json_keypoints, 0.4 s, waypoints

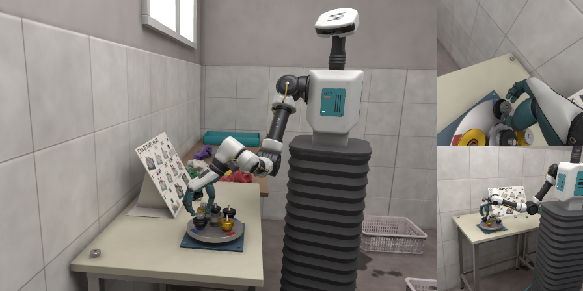R 519 -364 956, -1 0 -100, 56 -83 -1, 32, tips 15 23 124, 24 70 125, 6 70 125, -10 42 56, -22 42 51. Base. Camera 1445 43 1379, -92 -35 -20, -36 93 2
{"arm": {"points": [519.5, -365.0, 1075.8, 504.0, -342.9, 956.0, 533.2, -386.0, 955.6], "thumb": [14.8, 23.2, 124.5], "index": [23.6, 70.5, 124.9], "middle": [5.6, 70.1, 125.3], "ring": [-9.7, 42.1, 56.0], "little": [-21.9, 42.1, 50.7]}, "base": [0.0, 0.0, 0.000]}

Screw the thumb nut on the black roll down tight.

{"arm": {"points": [519.0, -365.0, 1076.0, 491.5, -363.7, 956.0, 546.3, -365.8, 956.0], "thumb": [14.9, 21.6, 124.5], "index": [23.6, 71.5, 124.9], "middle": [5.7, 72.0, 125.3], "ring": [-9.7, 40.8, 63.3], "little": [-22.1, 40.5, 56.0]}, "base": [-0.4, 0.1, 0.000]}
